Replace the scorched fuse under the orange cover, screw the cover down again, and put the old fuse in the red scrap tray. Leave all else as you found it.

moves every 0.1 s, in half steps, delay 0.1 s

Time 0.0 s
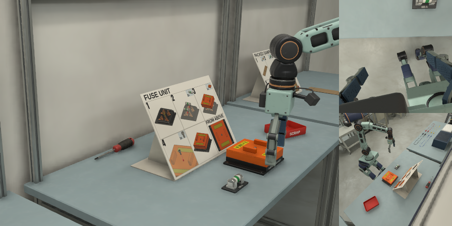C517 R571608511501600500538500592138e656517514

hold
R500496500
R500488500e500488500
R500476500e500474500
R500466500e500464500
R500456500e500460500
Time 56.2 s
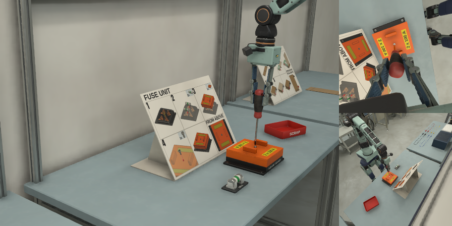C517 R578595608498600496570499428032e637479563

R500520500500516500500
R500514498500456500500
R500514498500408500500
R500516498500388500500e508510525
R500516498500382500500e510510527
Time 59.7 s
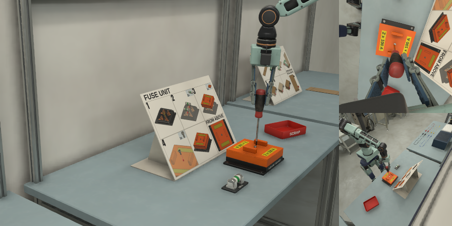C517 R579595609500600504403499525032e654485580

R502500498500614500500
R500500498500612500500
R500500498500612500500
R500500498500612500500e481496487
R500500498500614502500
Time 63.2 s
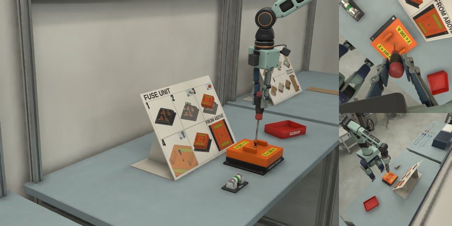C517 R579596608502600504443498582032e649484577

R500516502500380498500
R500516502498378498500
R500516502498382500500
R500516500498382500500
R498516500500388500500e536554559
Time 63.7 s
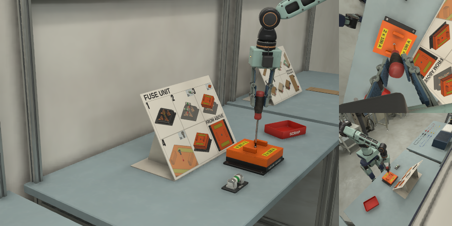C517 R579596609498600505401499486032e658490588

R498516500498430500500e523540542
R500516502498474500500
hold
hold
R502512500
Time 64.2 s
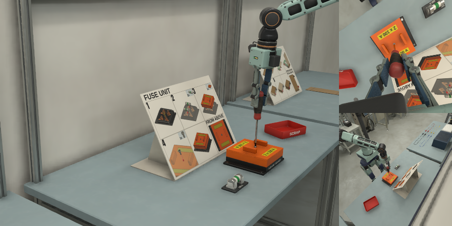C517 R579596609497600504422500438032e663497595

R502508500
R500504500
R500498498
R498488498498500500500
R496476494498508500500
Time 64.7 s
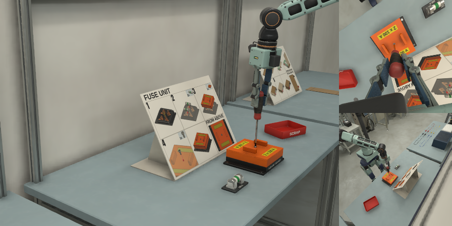C517 R579596609496600503422499438032e663497594

R483462481498530500500
R470456466500554500500
R456470447500578500500
R448488436500594500500
R442496434500600500500
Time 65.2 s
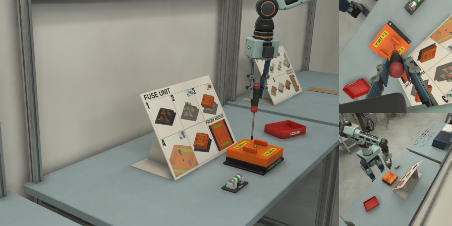C517 R573588601498600504404499472032e656489585

R440498432500604502500e429480457
R442500432498604502500
R444500432498604502500
R444500432500604502500
R444498432500604500500
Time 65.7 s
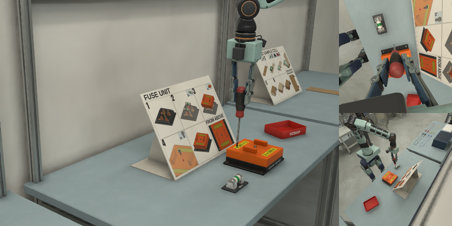C517 R557587582502600504424499564032e637483573

R442498432498602500500
R440502432498604498500e435518486
R444504432499598486500e416534498
R446504434496594472500
R450510440486586463500
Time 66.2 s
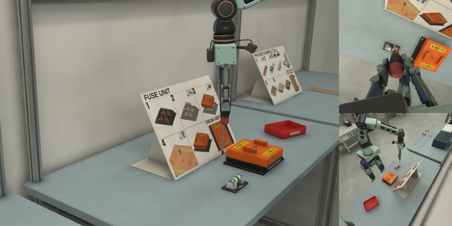C517 R542587564510599500510499600032e617488568

R456518445479580460500
R461522453476572466500
R463524457474570470500
R467524462471564478500
R469526462469560482500
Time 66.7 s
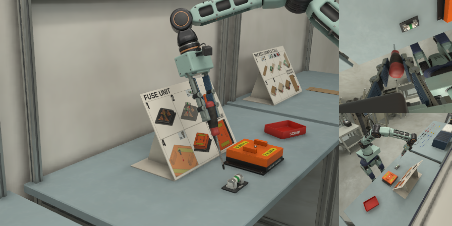C517 R529591549533588466574499567032e592508572

R470528466469556486500e503542548
R470530466467556490500
R470530468468554494500
R472534466468554496500
R474548468470552500500
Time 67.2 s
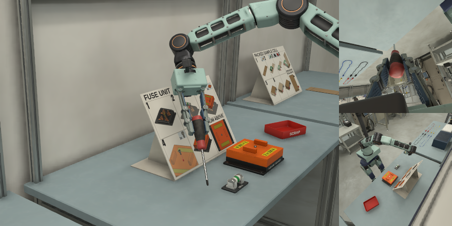C517 R521599539515568429598499520032e592519583

R474560472470550504500
R476574474472548506500
R476584474474546506500
R478588470477542508500
R482582473481536509500
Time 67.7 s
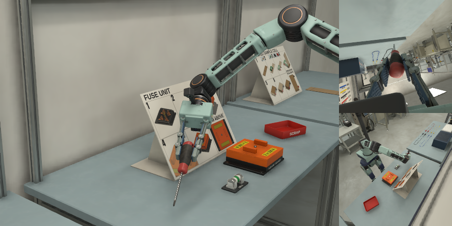C517 R513617530477545414597499474032e599532599

R491574481489524507500
R498564494496510504500
R504554502500502502500
R505548508
R507548511
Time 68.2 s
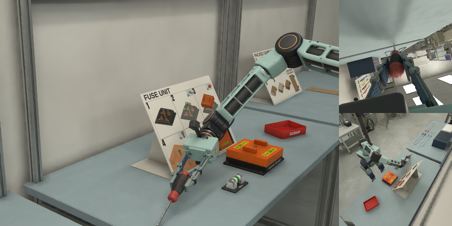C517 R511636526460535415590500457032e602554607

R507548511
R506542506
R504536504
R502526502
R500514502502500498524
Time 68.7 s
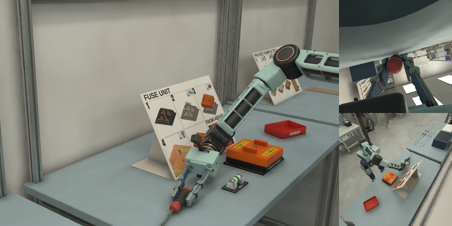C517 R512648529459534415590500456032e601563607

hold
hold
hold
hold
R502508502504502500497
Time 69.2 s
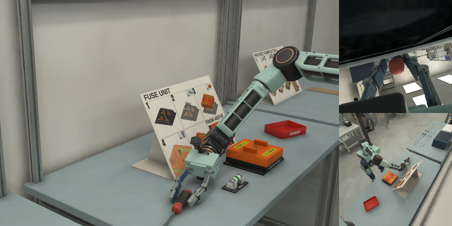C517 R512649529459534415590500457054e601564607

hold
R500508502502500498500
hold
hold
hold
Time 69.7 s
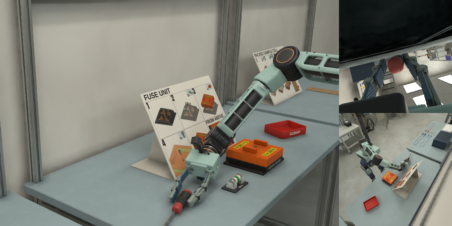C517 R512649529459534415590500456052e601564607

R500492502e506490504
R502474504504500498503
R511444513506494498500
R522426526510486495540
R535420542517478493540
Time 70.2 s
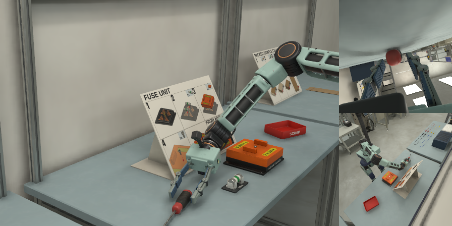C517 R513643530460537416590500457057e603557608

R546426553523472492540
R556442564529466492540
R561460568531462492530
R567480577533460492500
R571494581534458494500e498454472
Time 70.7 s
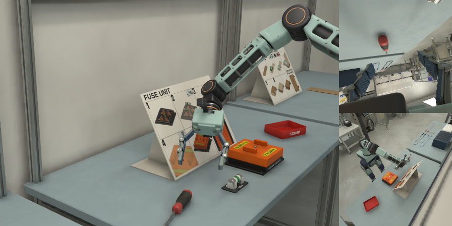C517 R526626545485558420598501483116e603528600

R572500585538454499500e504458476
R572502585538456503500e506456474
R574502587538456505500e512450473
R574502585538456507500e520448473
R572502587537456511500e528446476
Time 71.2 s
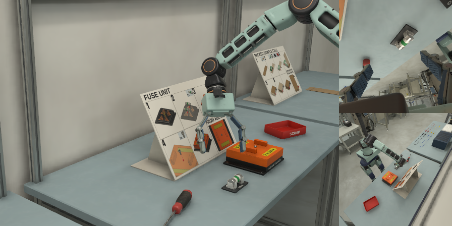C517 R546626568512582444597501522118e606514593

R572500587535454512500
R572500587535456514500
R570500585533458518500
R569498583531458520500
R569500583529458522500
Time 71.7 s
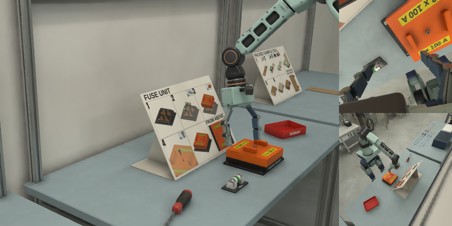C517 R565626592514597479581501559118e617499586

R558512568523464520500
R544524553517472515500
R524538530509486509500e515508519
R507546511504496504500e494522524
R500540502
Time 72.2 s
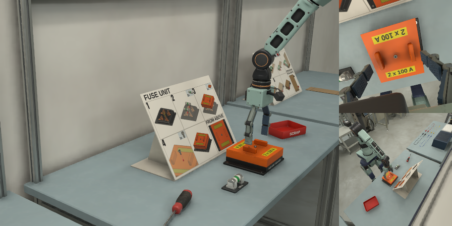C517 R579631608500600500560500580118e629493586

R500526500
R500514500
hold
R500500500
hold
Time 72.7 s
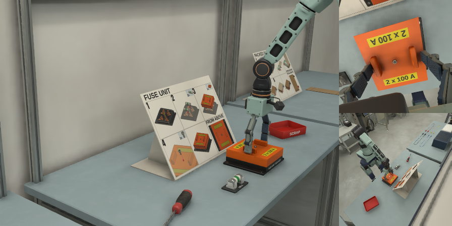C517 R579638609500600500560500580118e626496588

R500498500500500500488
R496496502
R494492502
hold
hold
hold
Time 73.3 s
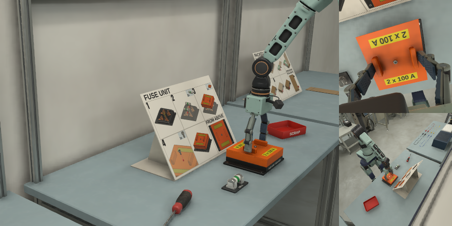C517 R578637609500600500560500580106e627496588

R500500500500500500460
R500500500500500500460
R500500500500500500460
R500500500500500500460
R500500500500500500490
R500500500500500500490
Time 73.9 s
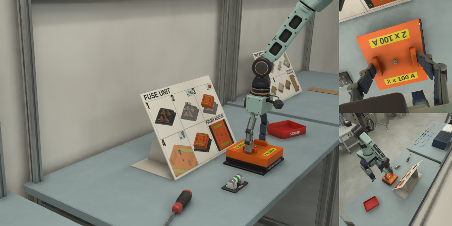C517 R578637609500600500560500580099e627496588

R500496500500500500490
R500488500
R500486500
R500492500
hold
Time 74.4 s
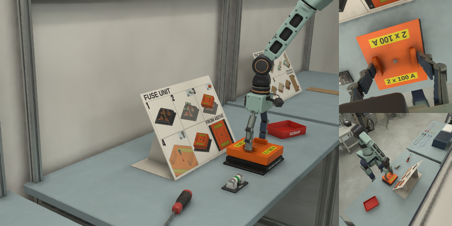C517 R578635609500600500560500580099e627495587

hold
R500490500
R500478502
R504466504
R509460511
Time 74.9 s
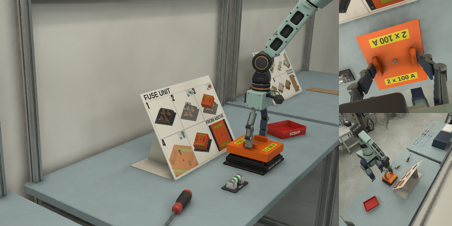C517 R578631609500600500560500580099e629494586

R526466530
R544478553
R560490568
R563498574
R567502577
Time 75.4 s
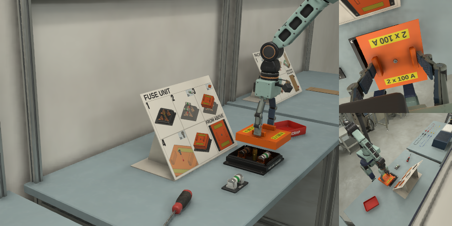C517 R589625622499600500560501580099e638491586

R567506579
R561522572e533526538
R554542562e525536544
R545556551e513540543
R533560538e505540538
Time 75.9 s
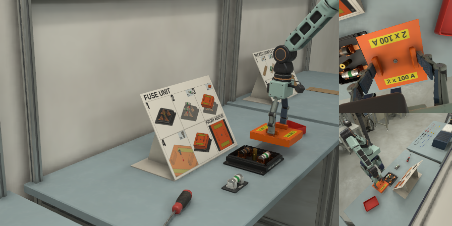C517 R605632641500600499560501580099e647498596

R517550521e498532528
R508538507e493522520
R500522502e491512509
R500510500502500498519e496506504
R500504498e498502502
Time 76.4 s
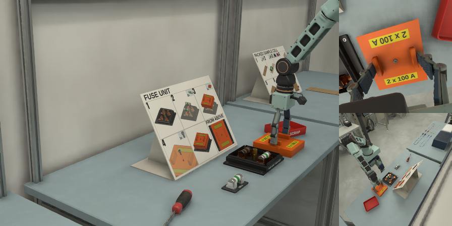C517 R609642645500600500560500580099e647505603

R500504498500500500500e498502502
hold
hold
hold
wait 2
R498486500500502500500
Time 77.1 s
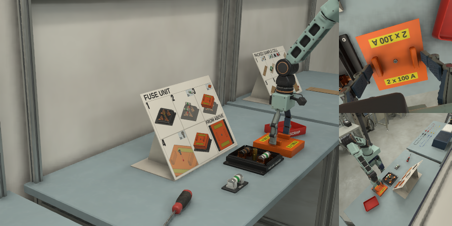C517 R609643645500600500560500580118e647506603

R496472498500506500460
R485454487500518500460
R471444478500532500460
R456454465500550500460
R447472458498564500460
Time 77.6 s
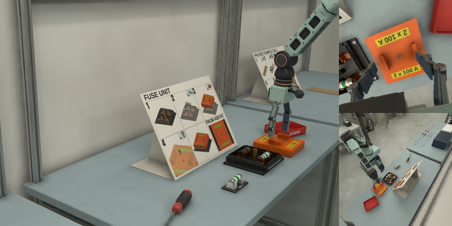C517 R605634643500600500570500572092e645500598

R441486456498568500460
R441496454500568500466
R441500454500568502500
R441500454500568502500
R441500454498570500500e454496473
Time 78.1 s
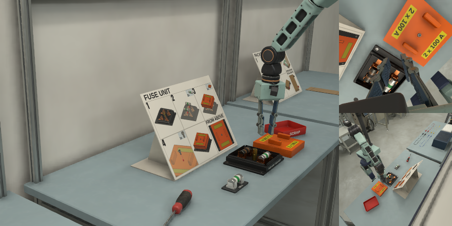C517 R590630630500600500599500516029e631494588

R441500454498570500500
R443502456500568502500
R447504458500562502500
R458506467500548500500
R473508478500532500500
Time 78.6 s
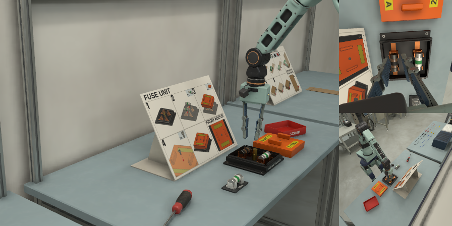C517 R574630618500600500588500453029e618494580

R489504491500516500500
R498500498
hold
hold
R500508500
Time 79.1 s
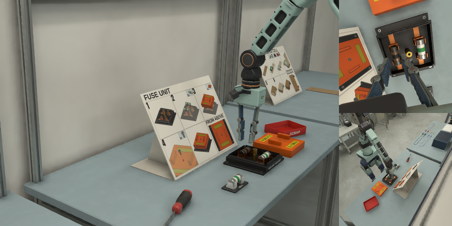C517 R571631615500600500580500440029e614495578

R500516498
R500526496
R500534496
R500538498
R500534500
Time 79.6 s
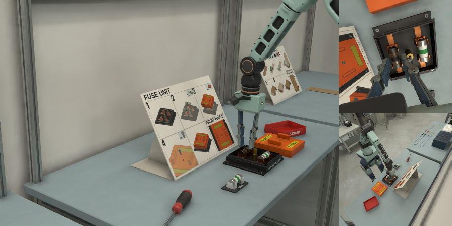C517 R571638614500600500580500441029e612497580

R500526500
R500520498
hold
R498506494500500502471
hold
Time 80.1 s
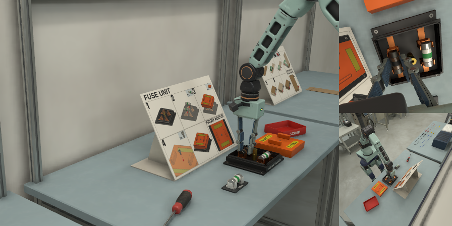C517 R571642615500600500581500441028e609501582

R498502496
hold
hold
hold
R498496496
R498490496
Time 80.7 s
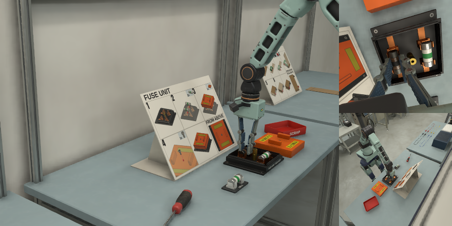C517 R571643615500600500581500441019e609501582

R498482496
R498474496
R498468496
R500464498
R509464511
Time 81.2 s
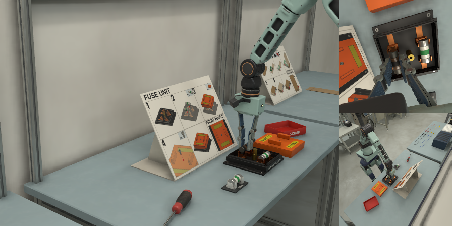C517 R571638614499600500581501441019e611498580

R520460525
R537470547
R552486564e538500531
R561496576e539508539
R565498581e535512538
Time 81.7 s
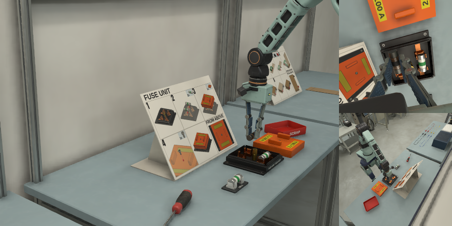C517 R580631626499600500580500441019e619495582

R565500581e534514536
R565500581502502498500e534516536
R565500581e534518536
R565500579
R567500581
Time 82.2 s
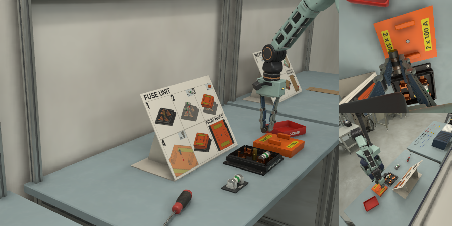C517 R597630648500600500580500440019e629499593

R565500581
R565500581
R563500578
R563500578
R565502579
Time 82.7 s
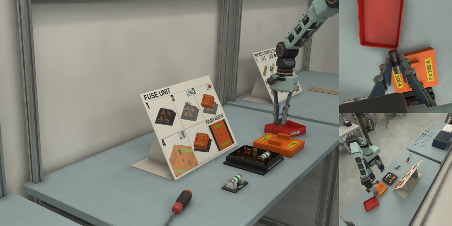C517 R615630670500600500580500440019e638507603

R561508574
R557516570
R541520551
R524520530
R511512515
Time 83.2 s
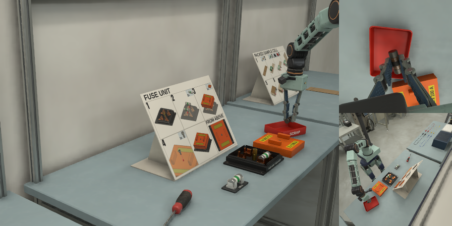C517 R629634688499600499580500440019e645520613

hold
hold
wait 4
R498498500
hold
hold
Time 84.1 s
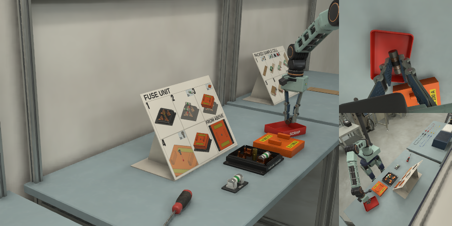C517 R630635689500600500580500440019e645522614

R500500500
hold
R500504502
R498512506
R495524508
R495538508
R496542506
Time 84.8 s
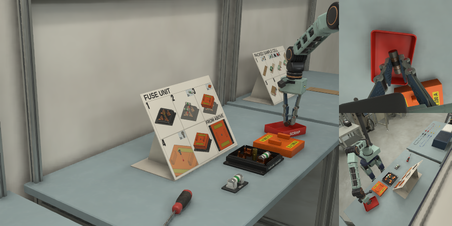C517 R629639690500600500580500440019e644525615

R498540502
R500526500
R500514500
R500506500500498500516
hold
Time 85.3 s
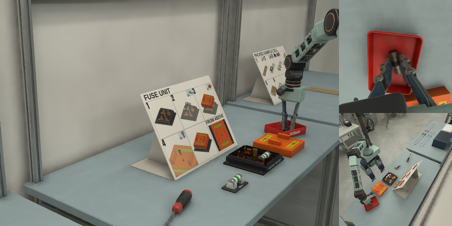C517 R629647691500600500580500440019e644530617

hold
R500502498
hold
R500500500
hold
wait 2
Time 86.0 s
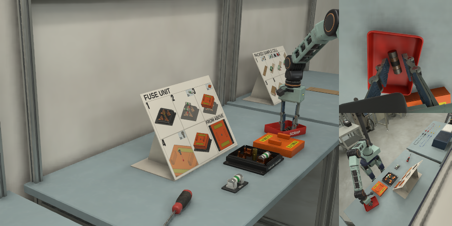C517 R629647691500600500581500441036e644531617

R500484500e506492498
R498466496e507478492
R491442485e501454480
R482430469
R470438446
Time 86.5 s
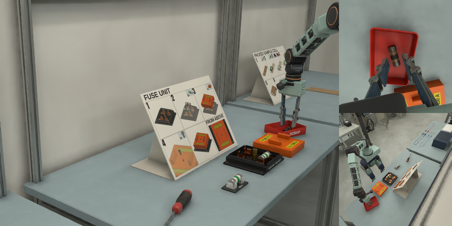C517 R627638688500600500581501441036e645525615

R459458425
R450480412498502500500
R446494406
R446500404
R444498404
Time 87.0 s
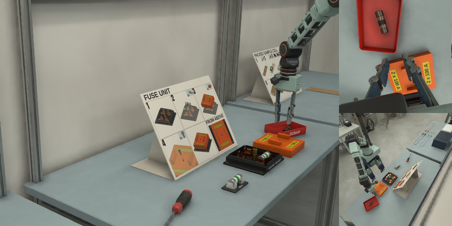C517 R615630666500600501580501440036e639506603

R446498406e479462458
R446500406
R446500404
R444500404
R444500404
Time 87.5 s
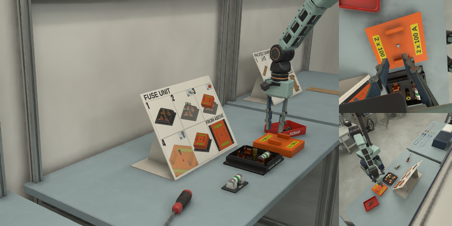C517 R601630640500600501580500440036e631496590

R446500404
R446500406
R444500404
R446500404e479486460
R446500404
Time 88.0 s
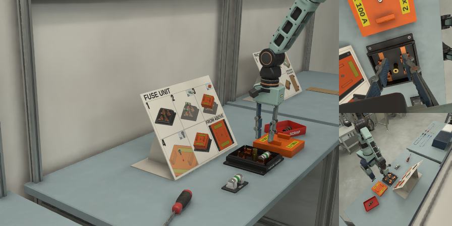C517 R586630613500600501580500440036e622490577

R446500404498500502500
R445500402
R446500406
R444500404
R446500404
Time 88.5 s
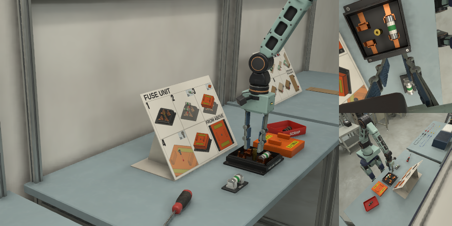C517 R571630587500600500580500440036e615487564

R448500406
R448504408
R450508410
R461510431e475510478
R475512456498502502500
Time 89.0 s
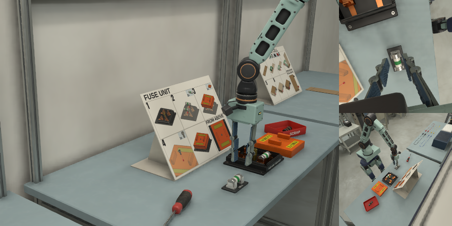C517 R558631562500600501580500440036e606488551

R489510481
hold
hold
hold
hold
